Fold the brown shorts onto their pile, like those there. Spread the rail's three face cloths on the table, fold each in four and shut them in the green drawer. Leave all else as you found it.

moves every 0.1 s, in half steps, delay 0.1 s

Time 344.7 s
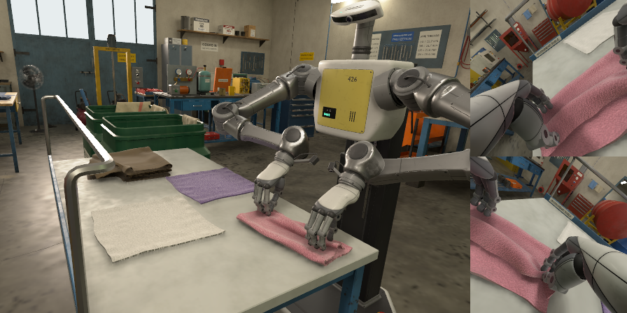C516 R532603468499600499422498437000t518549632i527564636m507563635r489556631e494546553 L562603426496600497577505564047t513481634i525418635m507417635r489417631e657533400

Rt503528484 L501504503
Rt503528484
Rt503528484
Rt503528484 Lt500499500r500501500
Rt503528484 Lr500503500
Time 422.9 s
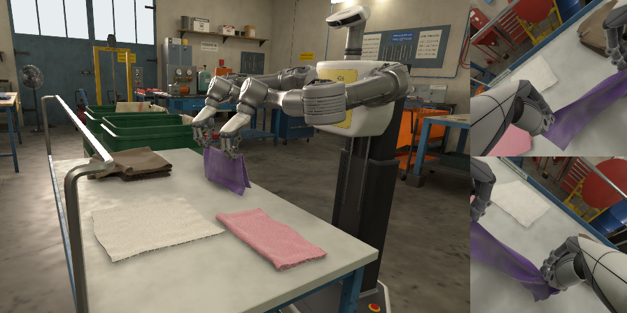C516 R474574556521597514420525446000t519552632i528561636m507562637r489553631e494518651 L502574514520597514581476554000t519449631i518434636m505440635r489444632e559519445

R482524485508500490500t503528484 L481528483508500488500t503474485
R480526485508500488500t503528484 L479528482508500488500t503474485
R478526484508500488500t503528484 L479528482508500488500t503474485
R476528483508500488500t503528484 L476530483511500487500t503474485
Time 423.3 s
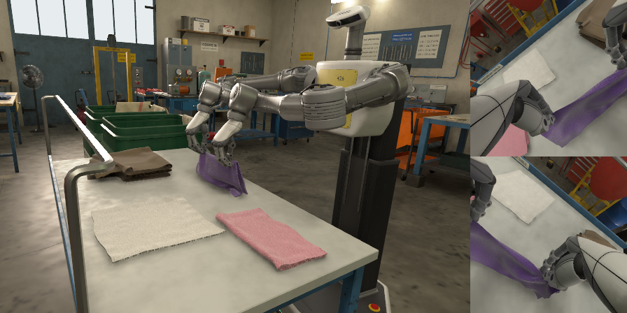C516 R470580553529594519422535448000t519551632i528561636m507562637r489553631e491520644 L497580511529594519578465552000t519449631i518434636m505440635r489444632e560521445

R476526483508500488500t503528484 L475530481511500487500t503474485
R474528483509500486500t503528484 L473530480509500486500t503474485
R472528482511500487500t503528484 L473530480509500486500t503474485e491508514
R472528482511500487500t503528484 L473530480511498487500t503474485
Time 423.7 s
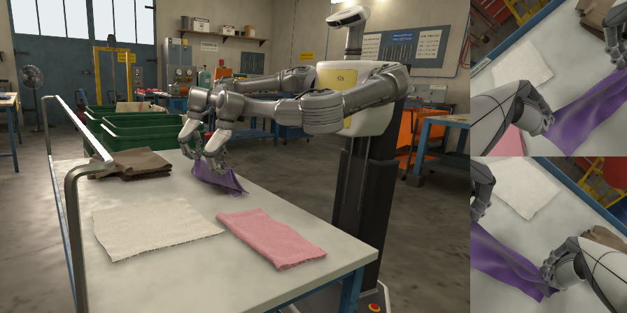C516 R465586549539589525427546450000t519551632i528561636m507562637r489553631e489522633 L492586508539589525574453549000t519449631i518434636m505440635r489444632e558524447

R472528482508500488500t503528484 L473530480511498487500t503474485
R474528483508500488500t503528484 L473530480509500486500t503474485
R476528485508500488500t503528484 L475530481508500488500t503474485
R476528485510500489500t503528484 L475530481508500488500t503474485
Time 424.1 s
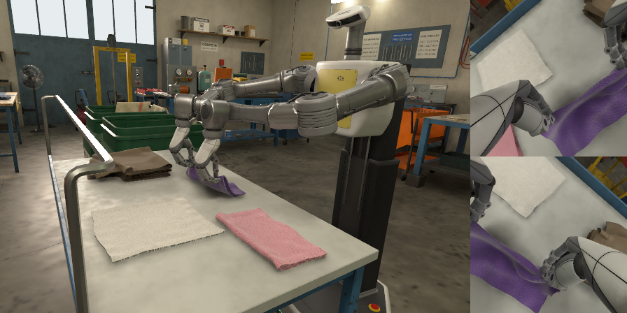C516 R459592545548582531432557454000t519551632i528561636m507562637r489553631e488525621 L486592505548582532568442545000t519450631i518434636m505440635r489444632e555526452

R476526485510500489500t503528484 L476528483508500488500t503474485
R476524483508498490500t503529484 L476526483508500488500t503474485
R477522486507498492500t503529484 L477524481508498490500t503474485
R477518486506500494500t503529484 L479520482505500493500t503474485
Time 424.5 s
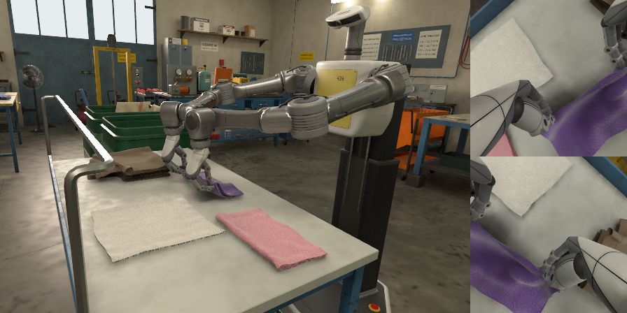C516 R453598542555575537438566458000t519551632i528561636m507562637r489553631e489527608 L481598501555575537562434541000t519450631i518434636m505440635r489444632e551529459

R477514486504500495500t503529483 L478516484504500495500t503474485
R479512486504500495500t503529483 L478514484504500495500t503474485
R481510487503500497500t503529483 L480512485t503474485
R481508487503500499500t503529483 L482510485501500498500t503474485
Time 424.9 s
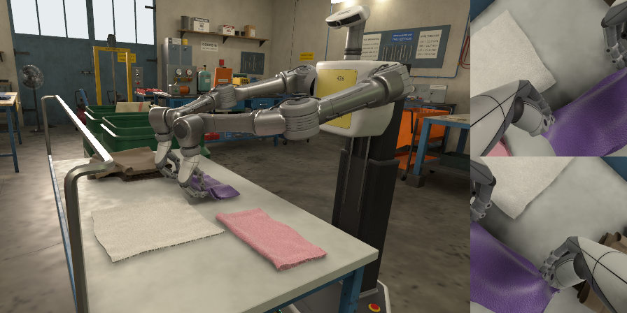C516 R448601539559571539441571460000t519551632i528561636m507562637r489553631e491528594 L476601499559570539559429539000t519450631i518434636m505440634r489444632e547530466

R485506488503500499500t503529483 L486508487501500498500t503474485
R494504494t503529483 L491504490501500498500t503474485
Rt503529483 Lt503474485
Rt503529483 Lt503474485
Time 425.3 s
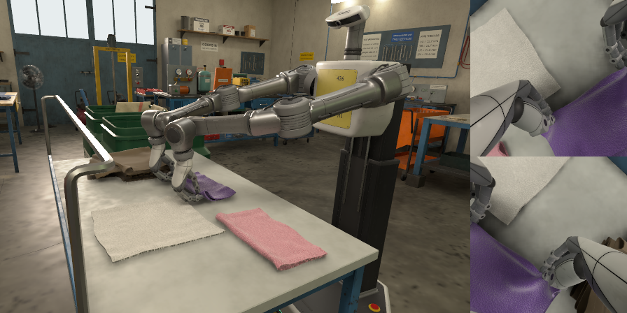C516 R445603537560569540442572461000t519551632i528561636m507562637r489553631e494529584 L473603496560569540558428538000t519450631i518434636m505440634r489444632e545530472

R505496504t503529483 Lt503474485
Rt503529483 Lt503474485
Rt503529483 Lt503474485
Rt503529483 Lt503474485
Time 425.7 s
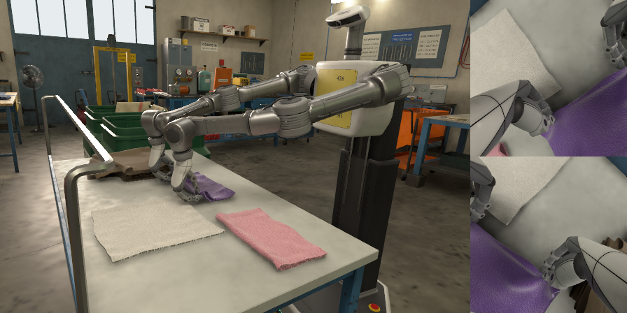C516 R445603537560570540442572461000t519551632i528561636m507562637r489553631e494529584 L473603496560569540558428538000t519450631i518434636m505440634r489444632e545530472

Rt502524487i494480491m499486494r500501500 Lt502478488i503524491m500508496r500499500
R509494505t501511495i495486495m499490496r500503500 L506496500t500491496i504517494m501504498r500497500
R511492506t498493501i497497498m499498498r500508500 L508494501t498509502i506505498m501497500r500492500
Rt498488502i498501499m500500498r500506500 L508494503t498513503i504501499m501496501r500494500
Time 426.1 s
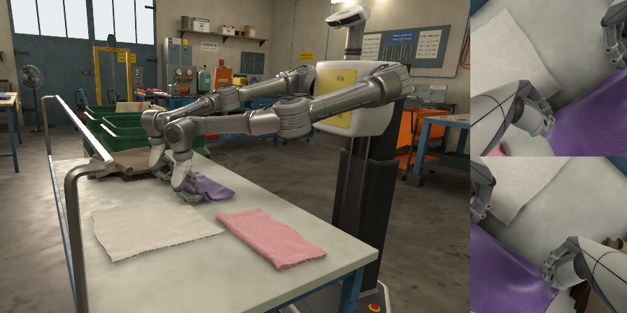C516 R445603537559570540442572461000t519550632i527561636m506562637r489555631e494528585 L473603496560569540558428538000t519450631i521435636m506440635r489442632e545530471

R509492505t498488502i497500499m500499498r500506500 L508494503t497515503i503501499m501496500r500494500
Rt498491501i498502500m500500499 L508494503t498512502i502497500
R509492503i499503500m500503500r500504500 L508492503t499506500i501497500m500496500r500495500
Rt499495500i500506500m500507500r500507500 L508492503t499505500i500494500m500494500r500493500
